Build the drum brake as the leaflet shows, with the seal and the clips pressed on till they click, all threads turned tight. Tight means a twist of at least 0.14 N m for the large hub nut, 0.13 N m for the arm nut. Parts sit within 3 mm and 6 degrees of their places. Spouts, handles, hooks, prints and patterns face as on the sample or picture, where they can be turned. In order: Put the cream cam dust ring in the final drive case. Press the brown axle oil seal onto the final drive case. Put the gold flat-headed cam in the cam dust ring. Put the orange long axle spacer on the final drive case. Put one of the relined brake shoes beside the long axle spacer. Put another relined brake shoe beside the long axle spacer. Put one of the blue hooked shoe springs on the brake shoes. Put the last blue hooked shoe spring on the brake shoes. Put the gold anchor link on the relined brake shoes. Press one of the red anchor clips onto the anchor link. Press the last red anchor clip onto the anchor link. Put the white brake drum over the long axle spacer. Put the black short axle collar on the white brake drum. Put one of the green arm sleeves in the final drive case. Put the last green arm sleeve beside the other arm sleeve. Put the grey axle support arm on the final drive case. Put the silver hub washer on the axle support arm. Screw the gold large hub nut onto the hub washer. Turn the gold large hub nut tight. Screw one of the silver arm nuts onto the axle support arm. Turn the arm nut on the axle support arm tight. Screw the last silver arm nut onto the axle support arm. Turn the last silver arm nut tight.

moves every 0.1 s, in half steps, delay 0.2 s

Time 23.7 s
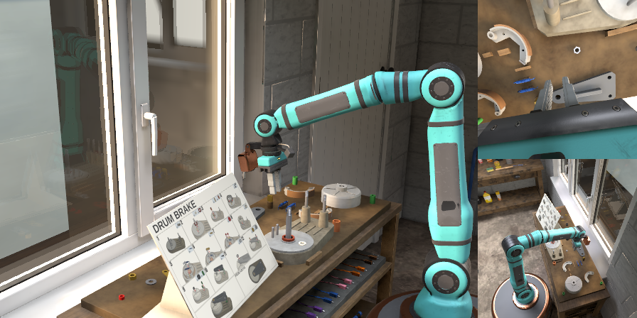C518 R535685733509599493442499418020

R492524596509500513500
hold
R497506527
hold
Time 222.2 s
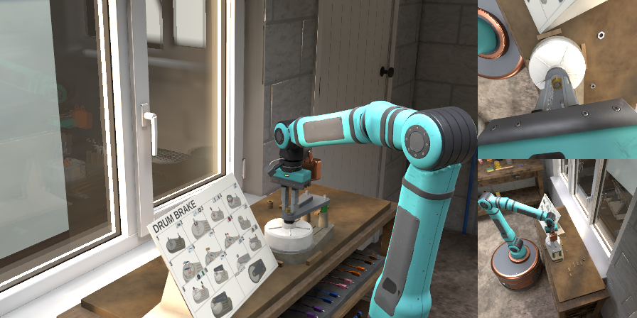C518 R542675667500600501434500575018

R499498497499652502500
R501498498499652502500
R500498498500650502500
R500498498500628500500
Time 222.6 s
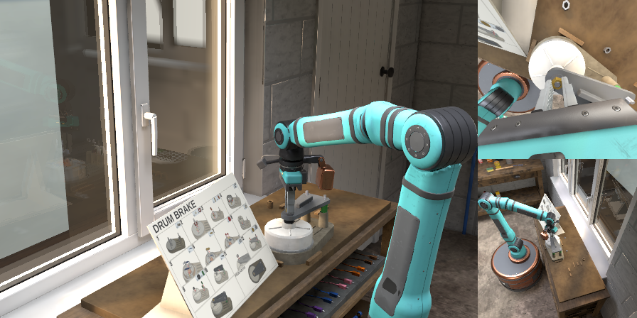C518 R542675667500600500511499599018

R499498498500598500500
R499498498500562500500
hold
hold
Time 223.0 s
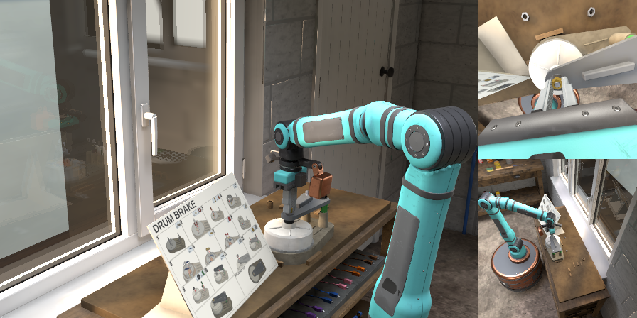C518 R542675667501600500566499575018

hold
hold
hold
R499498499499470501510
R499498499499438501507
